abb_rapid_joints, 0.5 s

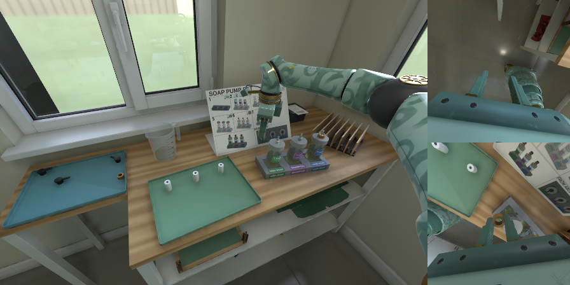R joints 111 50 -106 67 -113 104 -64, 583 -418 196, 0 0 -100, 72 -69 0, 23. L joints 83 81 -62 118 138 -127 81, 400 401 228, 1 1 -100, -1 -100 -1, 46. Torso joints 284. Base. Head -24 37. Camera 166 -38 554, 73 -33 -60, -41 -91 0
T_ROB_R: MoveAbsJ [110.6,50.3,-105.6,66.6,-113.4,104.4,-63.7], vmax, fine, tool0;
T_ROB_R: g_MoveTo 23.2;
T_ROB_L: MoveAbsJ [83.0,80.7,-61.6,117.5,138.1,-127.4,81.4], vmax, fine, tool0;
T_ROB_L: g_MoveTo 45.9;
Set_torso [284.2];
Set_base [0.0,0.0,0.0];
Set_head [-24.1,37.1];

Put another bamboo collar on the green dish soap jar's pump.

T_ROB_R: MoveAbsJ [110.7,50.3,-105.6,66.6,-113.5,104.4,-63.8], vmax, fine, tool0;
T_ROB_R: g_MoveTo 0.1;
T_ROB_L: MoveAbsJ [83.0,80.8,-61.6,117.7,138.2,-127.4,81.6], vmax, fine, tool0;
Set_base [-10.9,-9.2,-1.8];
Set_head [-24.0,37.1];
